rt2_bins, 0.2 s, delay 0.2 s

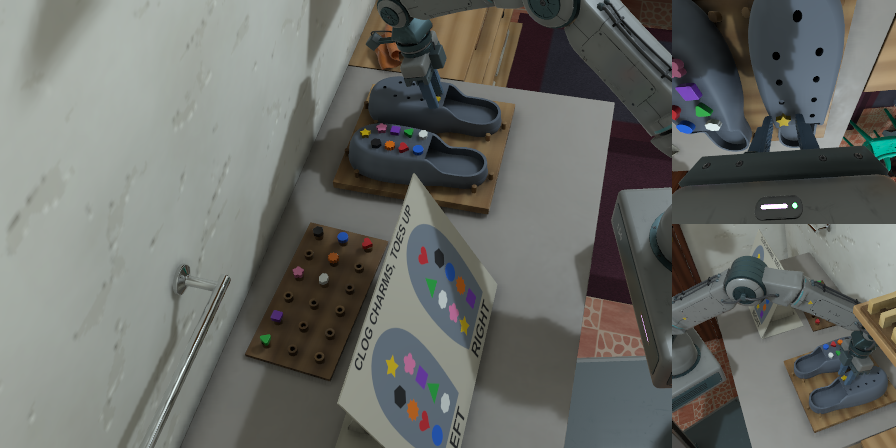R 472 -416 102, -28 9 -96, -29 -96 -1, 32. Base. Camera 564 863 1272, 7 -63 -77, -100 -1 -8

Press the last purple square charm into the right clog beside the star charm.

0 129 129 137 128 128 128 180 128 128 128
